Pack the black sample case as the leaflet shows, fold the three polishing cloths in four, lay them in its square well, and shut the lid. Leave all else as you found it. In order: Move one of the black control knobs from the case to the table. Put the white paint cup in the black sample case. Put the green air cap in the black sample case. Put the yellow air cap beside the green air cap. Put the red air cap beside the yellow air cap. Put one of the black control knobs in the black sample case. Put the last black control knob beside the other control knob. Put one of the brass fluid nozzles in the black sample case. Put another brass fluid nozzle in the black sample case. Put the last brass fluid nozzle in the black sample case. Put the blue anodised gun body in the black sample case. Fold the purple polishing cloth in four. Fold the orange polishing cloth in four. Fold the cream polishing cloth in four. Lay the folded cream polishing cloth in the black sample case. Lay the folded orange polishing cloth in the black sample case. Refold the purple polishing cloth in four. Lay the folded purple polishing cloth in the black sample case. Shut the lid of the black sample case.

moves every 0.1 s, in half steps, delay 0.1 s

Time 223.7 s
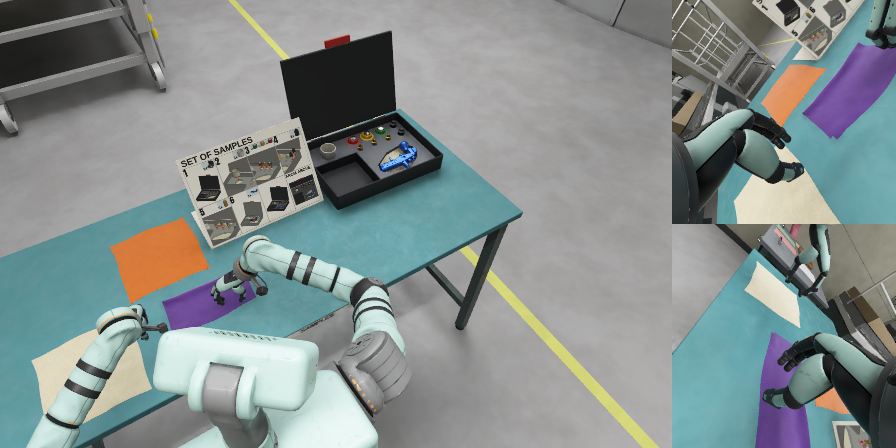C548 R428768421499600501401499489037t512515604i518564605m503565605e519735402 L378761395499600501539501408031t512482604i518438605m503438605e361736306

R506494449499468498500 L501484458
R507494451499468498500t500499500i500501500m500501500 L499486460
R507494458500472500500 L501488466
R505494465498476501500 L501488472
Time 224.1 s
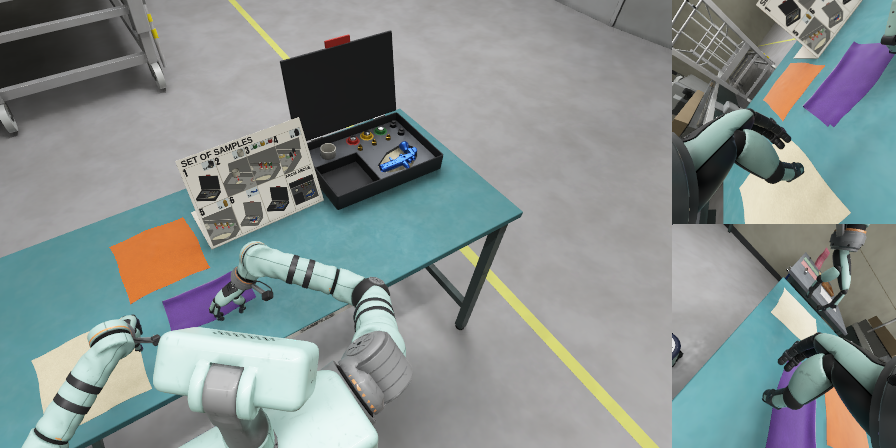C548 R429767409500600500407500463039t512514604i518565605m503565605e519734402 L378758386499600501539501408031t512482604i518438605m503438605e357736299

R504494473498482501500 L501490478
R503496482500488500500 L501492485
R503496491 L499494492
hold
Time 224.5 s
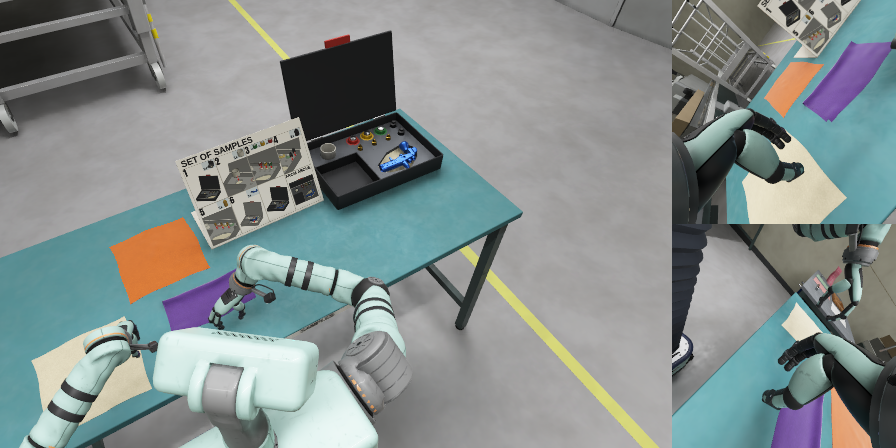C548 R430767404499600500412500452040t512513604i518566605m503566605e519734402 L378757382500600500539500408031t512482604i518438605m503438605e356736296

hold
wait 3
L503498501
hold
hold
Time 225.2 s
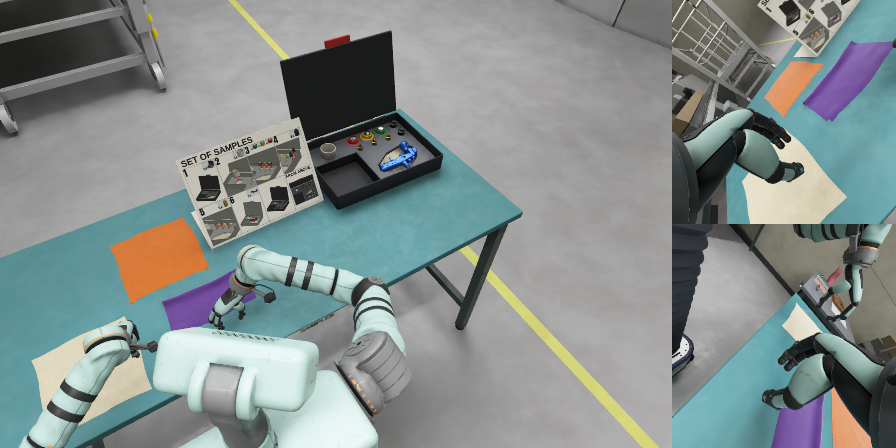C548 R430767404499600500412500452040t512513604i518566605m503566605e519734402 L378757382500600500539500408031t512482604i518438605m503438605e356736296

hold
B503500500
B513501500
B527502500
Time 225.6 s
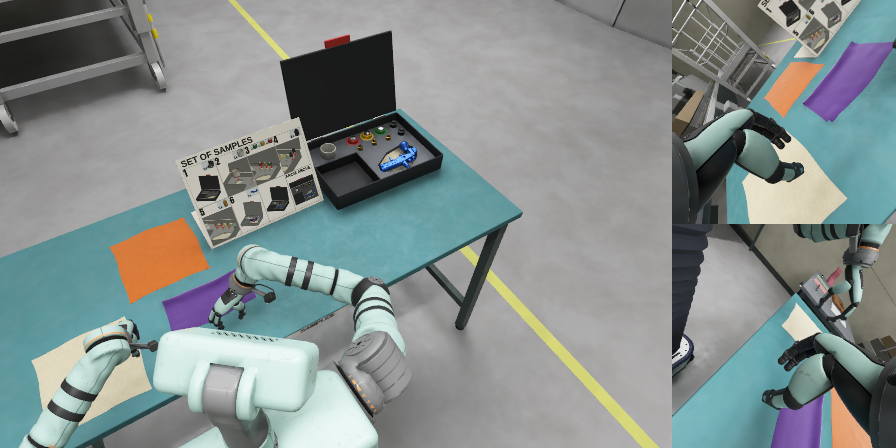C548 R430766405499600500412499452040t512513604i518566605m503566605e519734402 L378756382499600500539501408031t512482604i518438605m503438605e356736297

B539503500
B548504500
B552505500
R498500501 B552505500
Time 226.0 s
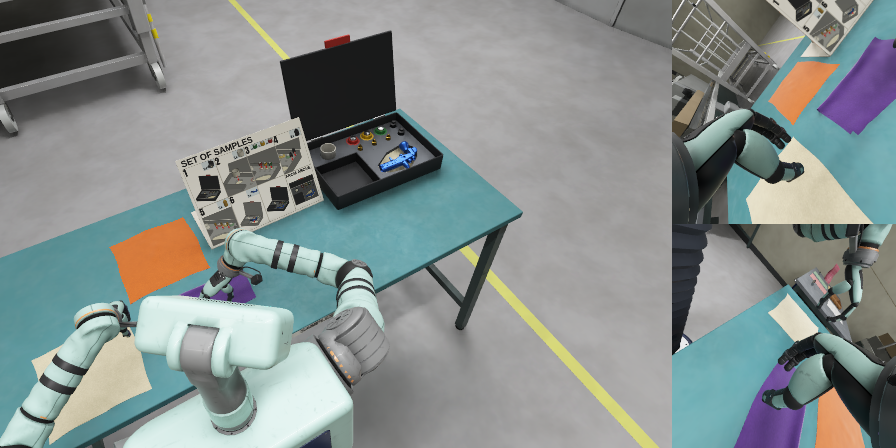C548 R418767420499600500412499452040t512513604i518566605m503566605e509734415 L366757398500600500539500408031t512482604i518438605m503438605e346736310

R502496493500500500500 B547504500
B539503500
B527502500
B514501500
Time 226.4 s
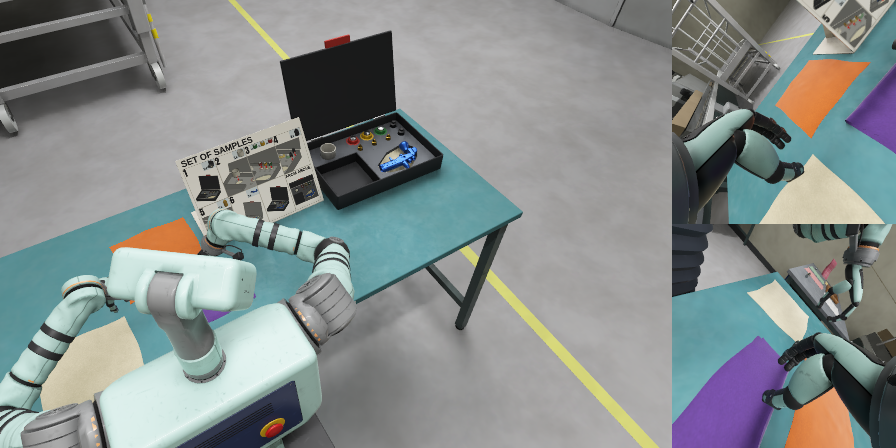C548 R406767436500600499412500452040t512513604i518566605m503566605e497734432 L354757414500600500539500408031t512482604i518438605m503438605e334736326

hold
hold
hold
R499498503
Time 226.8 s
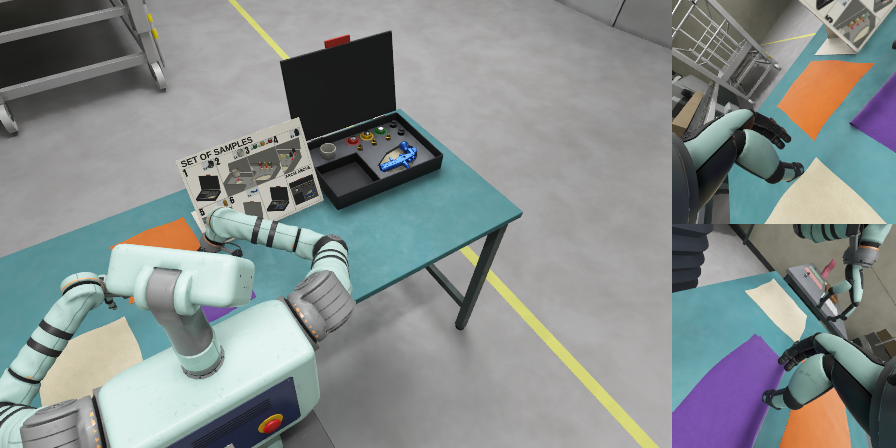C548 R406766437499600500412499452040t512513604i518566605m503566605e495734435 L354756414499600500539501408031t512482604i518438605m503438605e331736329

hold
hold
hold
hold
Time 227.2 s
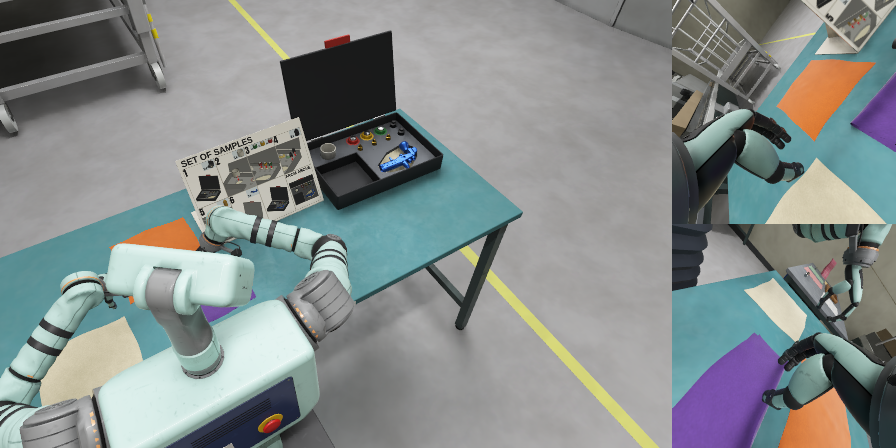C548 R405767438500600500412500452040t512513604i518566605m503566605e495734435 L353757415500600500539500408031t512482604i518438605m503438605e332736329

hold
R501502497
R500512500
R498524501
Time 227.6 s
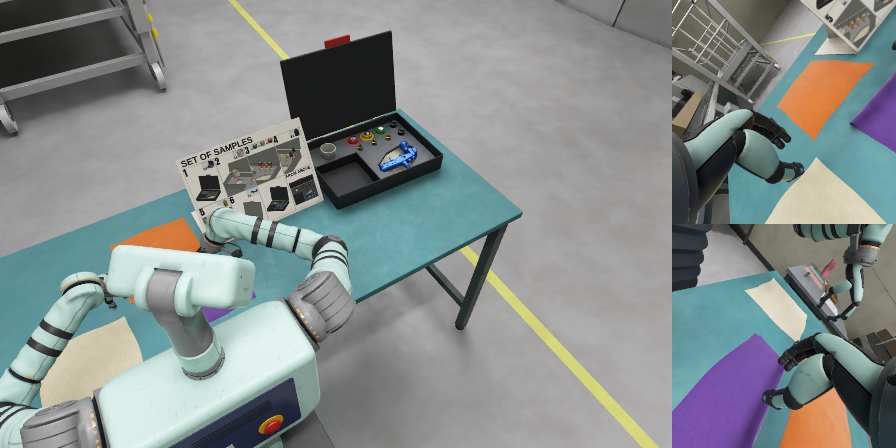C548 R406768437500600500412499452040t512513604i518566605m503566605e495734435 L354757415500600500539500408031t512482604i518438605m503438605e332736329

R500534500
R502538499
R499540498502498499500
R499540498
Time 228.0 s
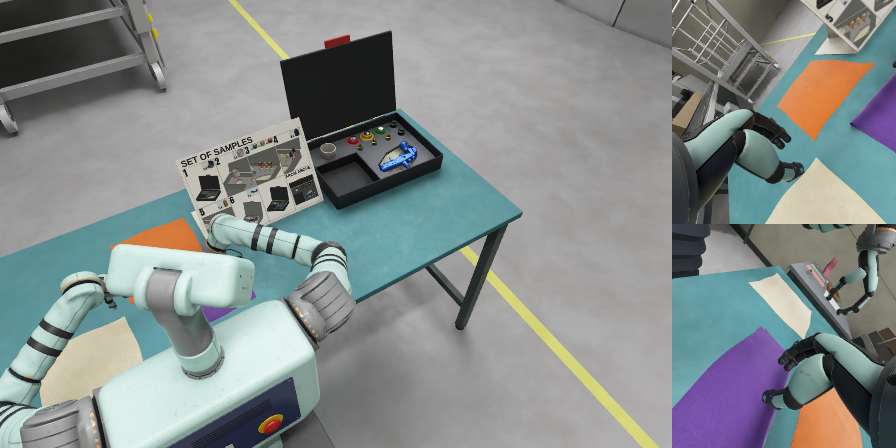C548 R405776438500600500413500452040t512513604i518566605m503566605e494738432 L354757415500600500539500408031t512482604i518438605m503438605e332736329

R500538500
R500538500
R500536500
R502526499
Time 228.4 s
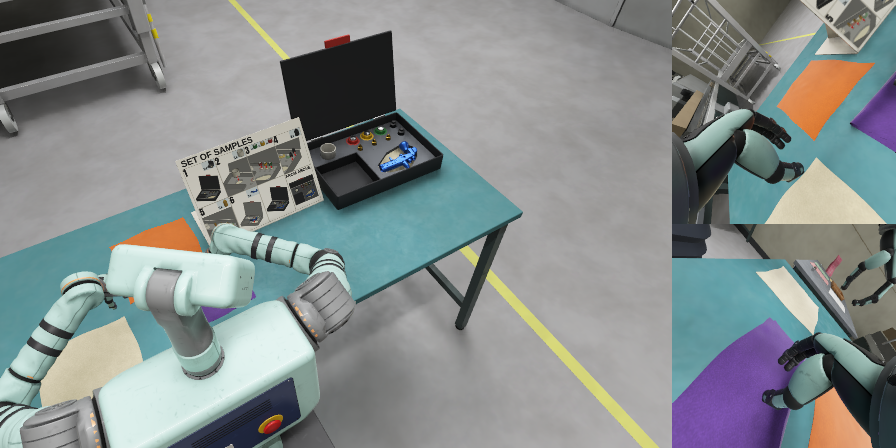C548 R405785438500600500413500451040t512513604i518566605m503566605e493742429 L354757415500600500539500408031t512482604i518438605m503438605e332736329

R501514497
R501504497
hold
hold
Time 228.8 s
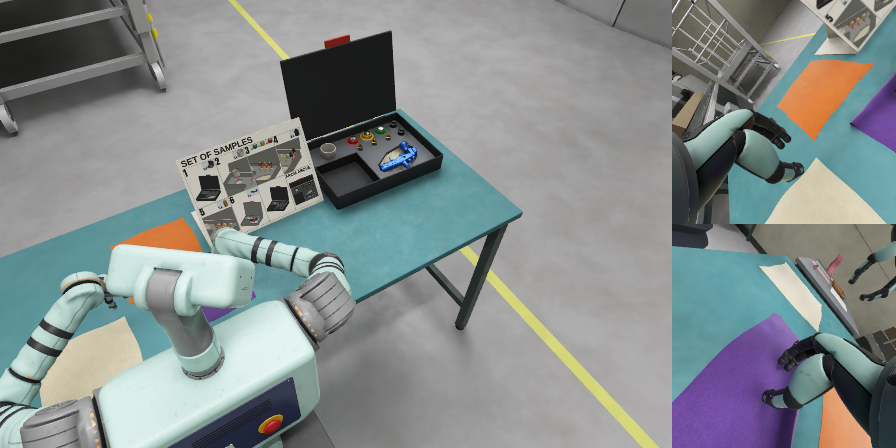C548 R405789438500600500413500451040t512513604i518566605m503566605e493743428 L354757415500600500539500408031t512482604i518438605m503438605e332736329

hold
hold
hold
hold
R502498499
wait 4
R499500498
hold
R502500499
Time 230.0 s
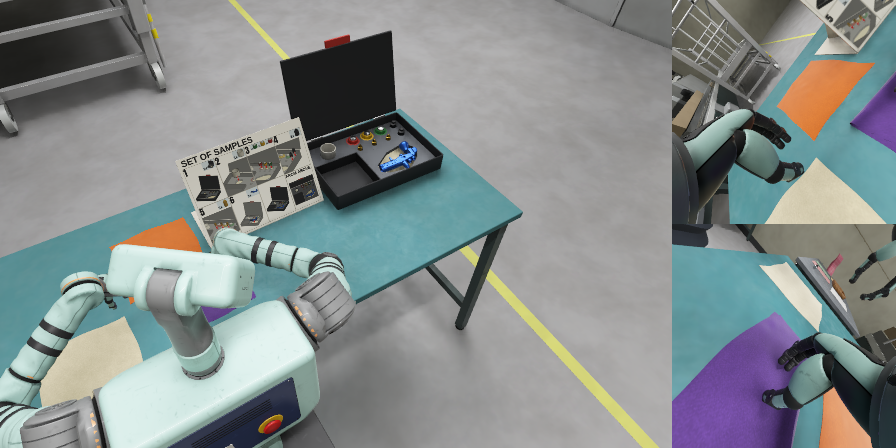C548 R405789438500600500413500451040t512513604i518566605m503566605e492744428 L354757415500600500539500408031t512482604i518438605m503438605e332736329

hold
R502500499t501502500i500498500m500498500
Rt501505500i500497500
R501498497t500502500i500498500m500498500
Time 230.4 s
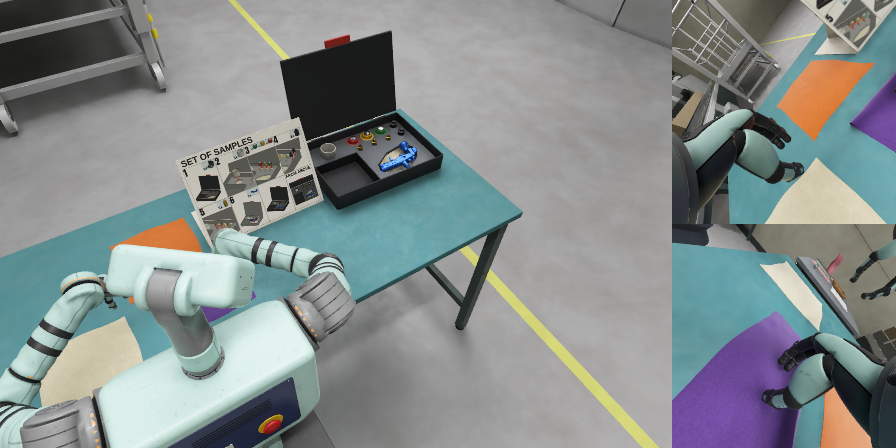C548 R405790438500600500413500451039t512514604i518565605m503565605e492744427 L354757415500600500539500408031t512482604i518438605m503438605e332736329

R501498497t500502500i500499500
Rt500509498i500494499m500496499
R501500497t500501500i500499500m500499500
Rt500506499i500496499m500497499
R502500499t500499501i500499501m500498501
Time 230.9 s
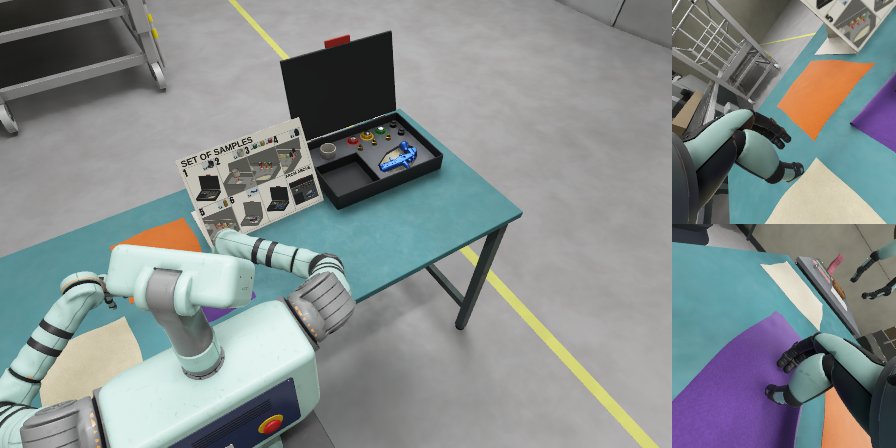C548 R405790438500600500413500451028t513520604i518560605m503562605e492744427 L354757415500600500539500408031t512482604i518438605m503438605e332736329

R500500500t500502500i500498500m500499500
R499502498t501509498i500494499m500497499
R501502497t500502500i500498500m500499500
Rt501507498i500495499m500497499
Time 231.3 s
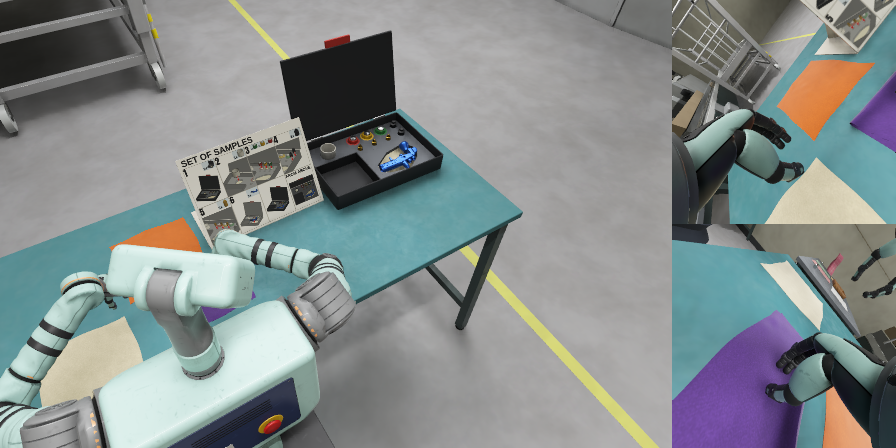C548 R405791438500600500413500451023t513523604i518558605m503559605e492744427 L354757415500600500539500408031t512482604i518438605m503438605e332736329

R502502499t501512497i500491498m500495499
Rt501514496i500490498m500494499
hold
Rt500502500i500498500
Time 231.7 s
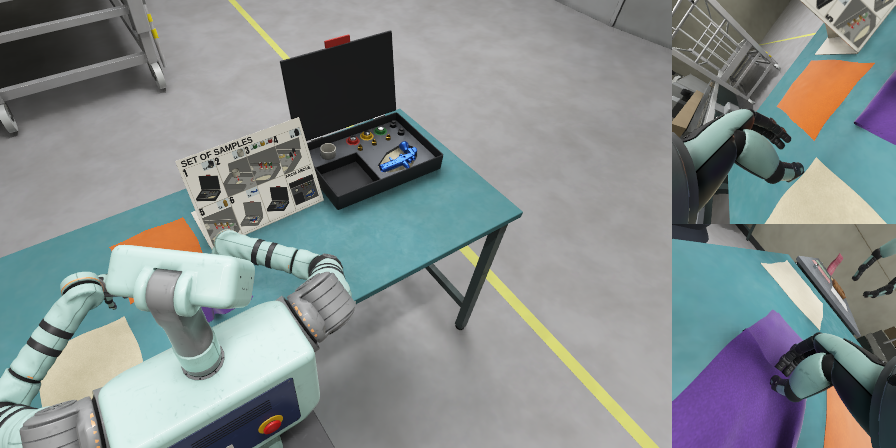C548 R405791438500600500413500451004t514535601i518550603m503554603e492744427 L354757415500600500539500408031t512482604i518438605m503438605e332736329

R503502497t499497502i500500501m500499501
Rt499495502i500501501m500500501
R502502499i500502501
Rt500496501m500500501
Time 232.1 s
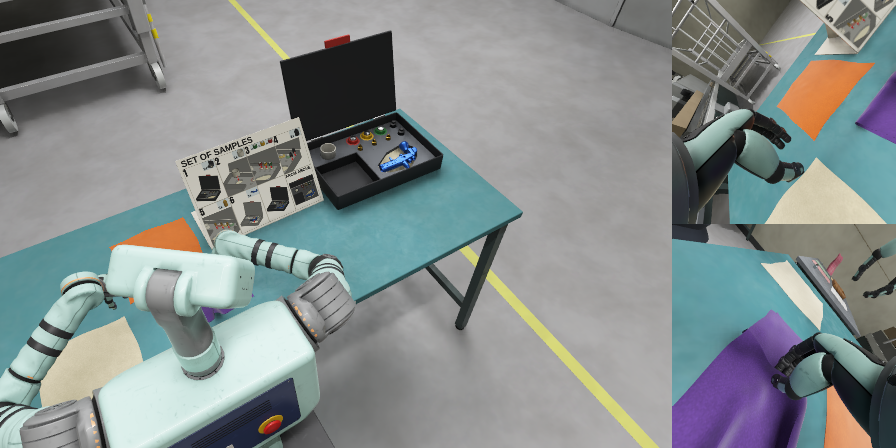C548 R405791438500600500413500451003t513534602i518548604m503552604e492744427 L354757415500600500539500408031t512482604i518438605m503438605e332736329

Rt500497501i500503501
Rt500496501i500504501m500501501
Rt500495502i500505502m500502502
Rt500494502
Rt500497502i500502502m500500502
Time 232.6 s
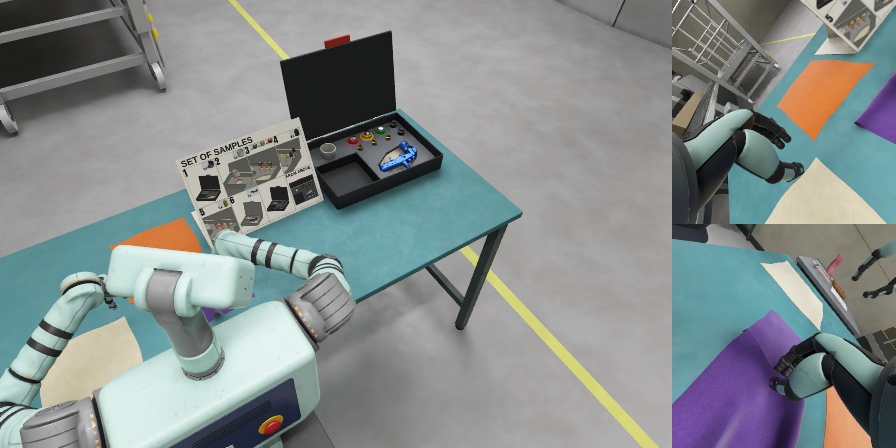C548 R405791438500600500413500451007t513531603i518549604m503551604e492744427 L354757415500600500539500408031t512482604i518438605m503438605e332736329

Rt500501500i500501500m500499500
R504504499t501509497i500495498m500497499
Rt501515495i500491497m500495498
R502502499t501514495
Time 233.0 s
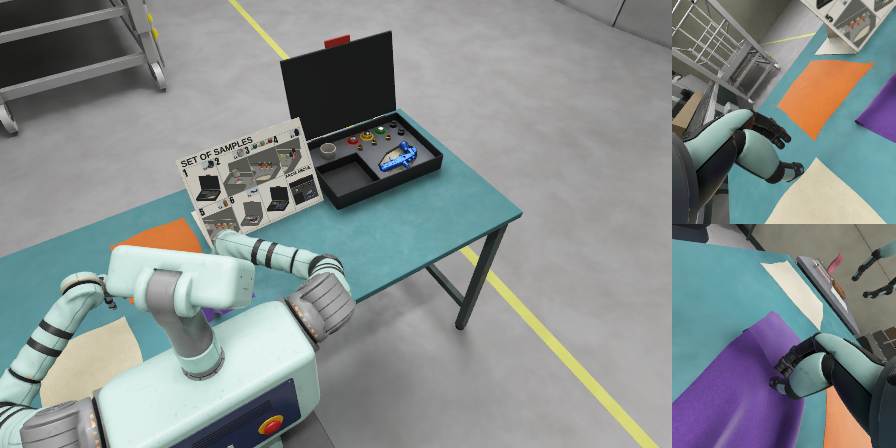C548 R405791438500600500413500451001t513534603i518547604m503549604e492744427 L354757415500600500539500408031t512482604i518438605m503438605e332736329

Rt501512495i499493497m500497499
Rt501512495i499492497m500497499
hold
R502502499
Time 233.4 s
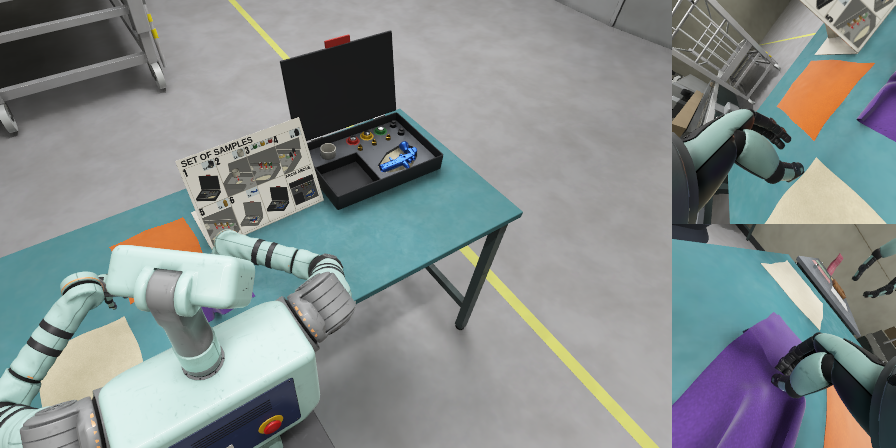C548 R405791438500600500413500451000t513536602i517547604m503546603e492744427 L354757415500600500539500408031t512482604i518438605m503438605e332736329

Rt501513495i500491497
hold
Rm500497499
hold
R502498499i499490496
R501496497t501514494
R501496497
R501486497
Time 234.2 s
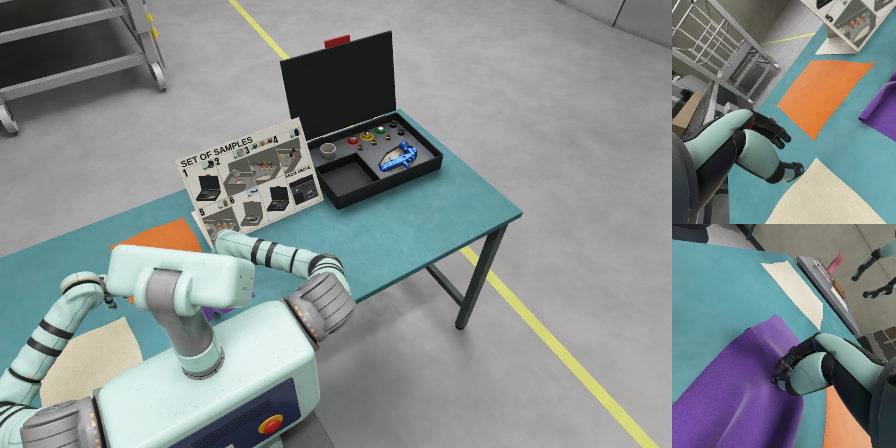C548 R405791438500600500413500451000t514536603i518547604m503545603e492744427 L354757415500600500539500408031t512482604i518438605m503438605e332736329

R501476497
R502474499
R502474499m500498500
R501472497
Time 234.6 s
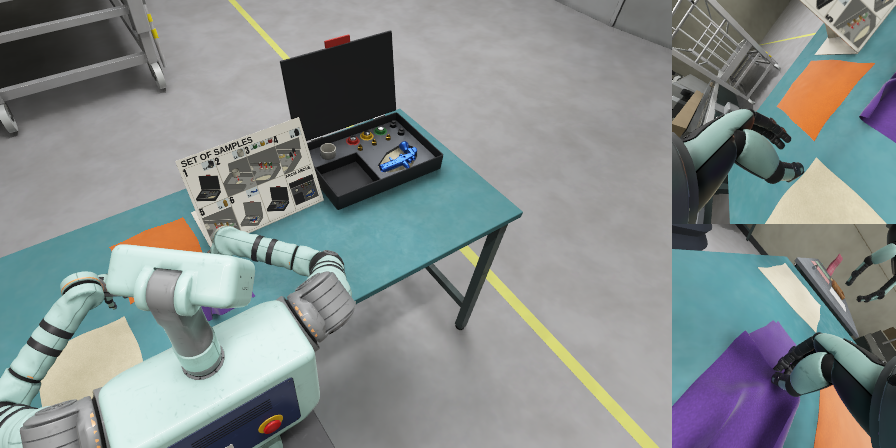C548 R405786438500600500413500451000t513536603i518547605m503544603e493743428 L354757415500600500539500408031t512482604i518438605m503438605e332736329

R501474497
R501474497i499489496
R502474499
R501480497m501498499
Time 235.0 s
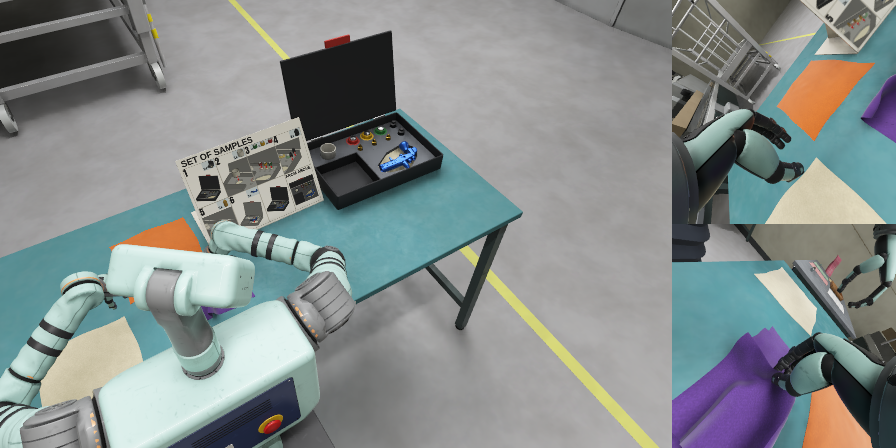C548 R405781438500600500413500451000t513537603i518547605m503544603e494740430 L354757415500600500539500408031t512482604i518438605m503438605e332736329

R499488498t502514494
hold
R502496499
Ri499488495
hold
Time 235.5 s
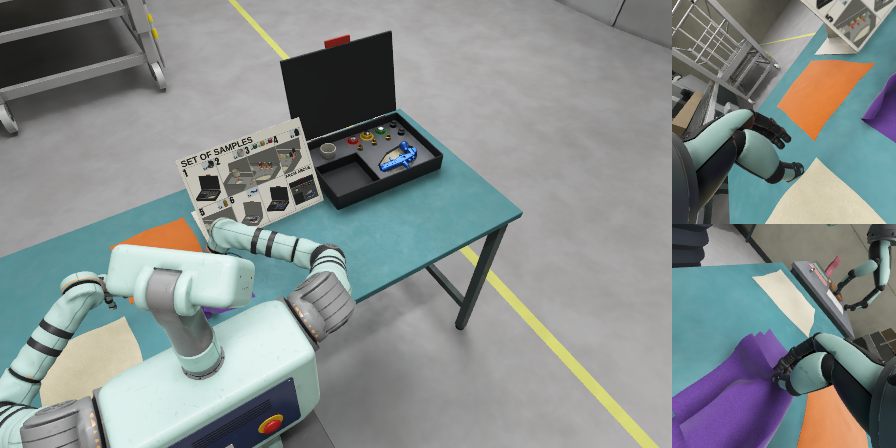C548 R405779438500600500413500451000t513537603i517547605m504544604e494739431 L354757415500600500539500408031t512482604i518438605m503438605e332736329

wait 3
R501500497
R501504497
R501510497
R501514497
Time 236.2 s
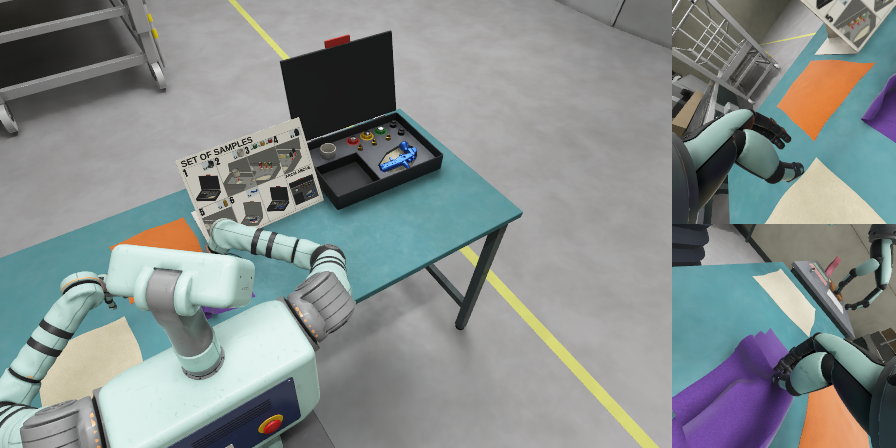C548 R405780438500600500413500451000t513537603i517547605m504544604e494739431 L354757415500600500539500408031t512482604i518438605m503438605e332736329

R501516497
R499518498
R500518500
R502516499
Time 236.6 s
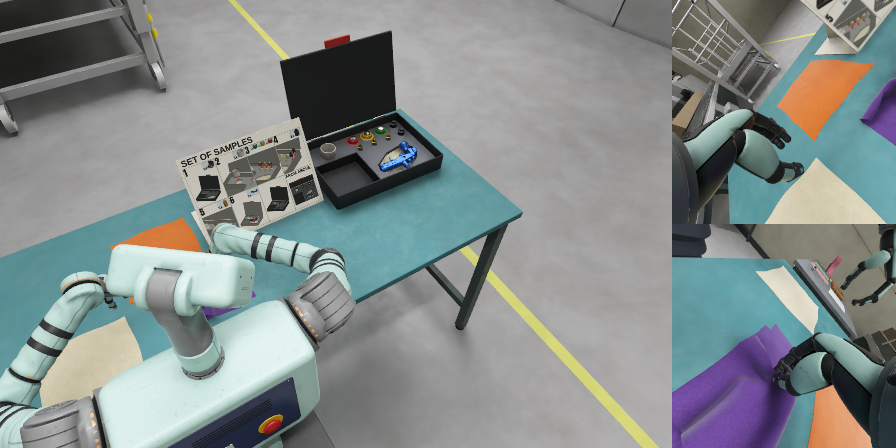C548 R405785438500600500413500451000t513537603i517547605m504544604e493741430 L354757415500600500539500408031t512482604i518438605m503438605e332736329

R501516497
R501516497
R501512497
R501506497
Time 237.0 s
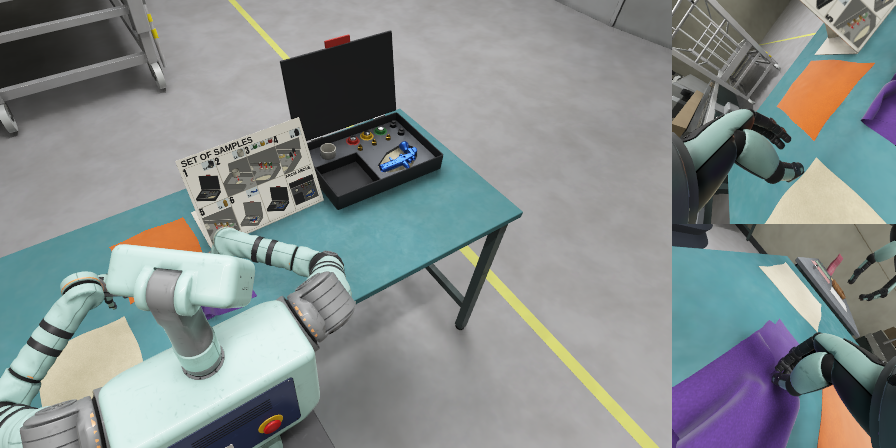C548 R405789438500600500413500451000t513537603i517547605m504544604e493743428 L354757415500600500539500408031t512482604i518438605m503438605e332736329

hold
R502498499
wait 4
R499498498
Rt501508497i500492497m500499500
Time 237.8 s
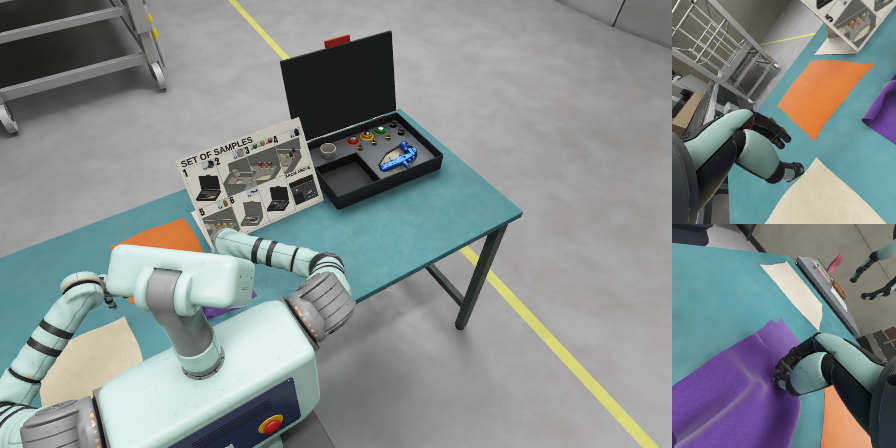C548 R405790438500600500413500451000t513537603i517547605m504544604e493743428 L354757415500600500539500408031t512482604i518438605m503438605e332736329

R502498499t500499500i500499499m500503501
Rt500492501i500503500m500506501
Rt500491501i500503500m500506501
R501496497t500492502
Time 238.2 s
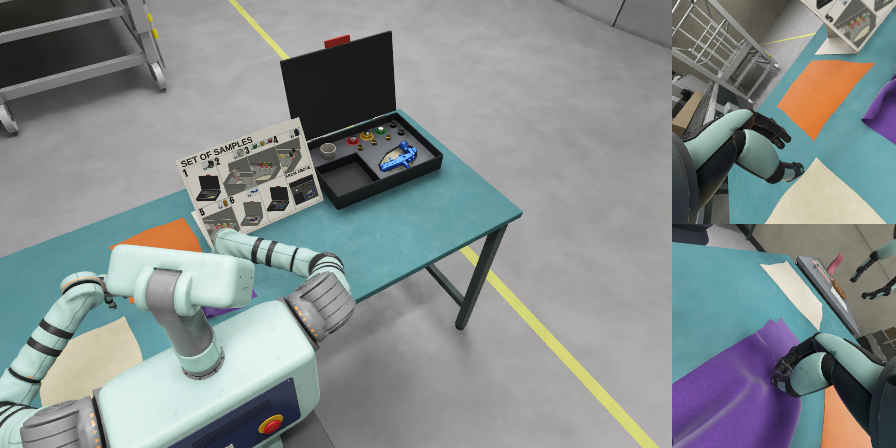C548 R405790438500600500413500451000t513535603i517548605m504547604e493743428 L354757415500600500539500408031t512482604i518438605m503438605e332736329

Rt500495501i500503501m500504501
Rt500496500i500504500m500504500
R502498499
R502500499
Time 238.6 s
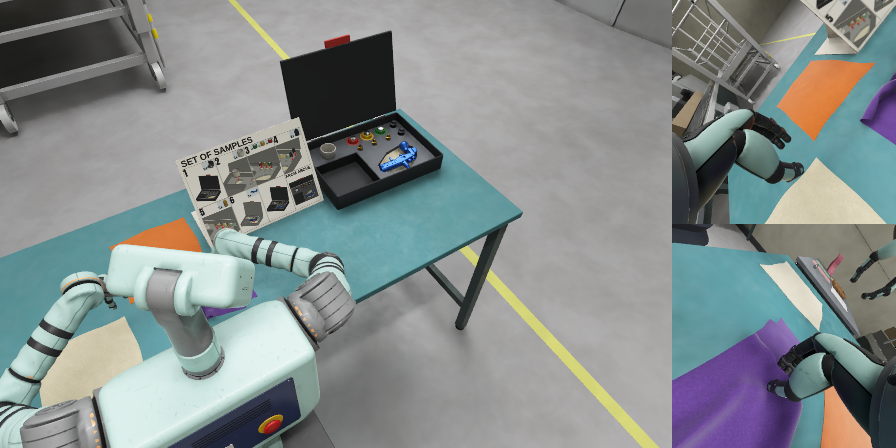C548 R405790438500600500413500451013t513526605i517552605m504553605e493743428 L354757415500600500539500408031t512482604i518438605m503438605e332736329

R501500497t500497500i500503500m500502500
R499500498t500496500i500504500m500503500
hold
R501498497
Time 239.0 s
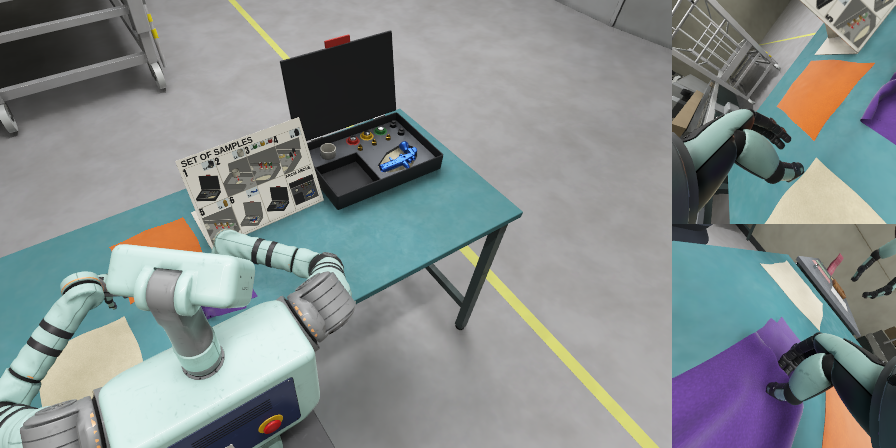C548 R405790438500600500413500451021t513522604i518557605m504556605e492744428 L354757415500600500539500408031t512482604i518438605m503438605e332736329

R501500497t500497500i500503500m500503500
Rt500497500i500503500m500504500
Rt500496500
Ri500502501m500503501
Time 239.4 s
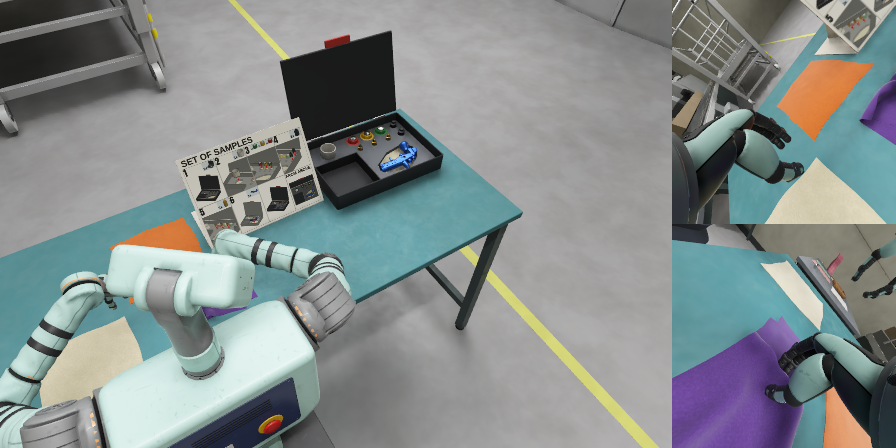C548 R405791438500600500413500451027t513520604i518559605m504559605e492744427 L354757415500600500539500408031t512482604i518438605m503438605e332736329

Rt500495501i500504501m500505501
Rt500494501i500506501m499506501
R502500499t500496500i500506500m499506500
Ri500505500
